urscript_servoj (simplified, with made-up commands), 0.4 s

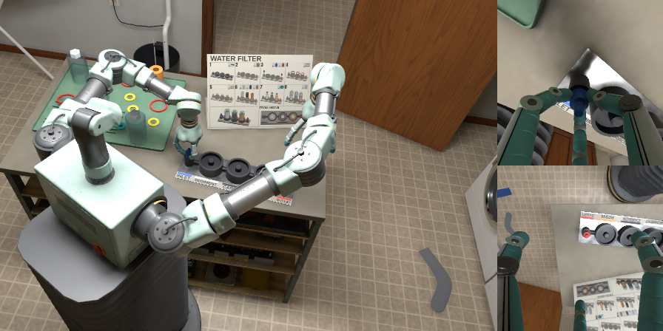R joints 117 31 -107 60 -112 123 74, 599 -284 320, 0 0 -100, 0 100 0, 142, tips 0 -82 147, 71 41 147, -71 41 147. L joints 91 29 -102 107 -119 93 53, 457 98 69, -3 -2 -100, 100 4 -3, 22, tips 0 18 146, 17 -11 146, -16 -10 147. Torso joints 381. Base. Camera -329 -617 1321, 55 32 -78, 60 -80 9
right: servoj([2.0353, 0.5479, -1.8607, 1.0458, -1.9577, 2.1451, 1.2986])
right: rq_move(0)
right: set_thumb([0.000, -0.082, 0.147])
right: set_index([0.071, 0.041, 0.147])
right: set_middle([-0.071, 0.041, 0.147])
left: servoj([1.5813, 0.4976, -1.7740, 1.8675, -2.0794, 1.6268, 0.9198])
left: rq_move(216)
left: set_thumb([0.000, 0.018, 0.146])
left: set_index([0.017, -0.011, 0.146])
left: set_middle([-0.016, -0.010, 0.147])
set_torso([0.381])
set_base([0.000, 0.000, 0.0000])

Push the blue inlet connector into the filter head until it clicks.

right: servoj([2.0345, 0.5476, -1.8608, 1.0447, -1.9577, 2.1447, 1.2982])
left: servoj([1.5845, 0.4973, -1.7724, 1.8688, -2.0762, 1.6304, 0.9195])
left: rq_move(175)
left: set_thumb([0.000, 0.032, 0.146])
left: set_index([0.029, -0.017, 0.145])
left: set_middle([-0.030, -0.017, 0.146])
set_base([0.000, 0.000, 0.0004])
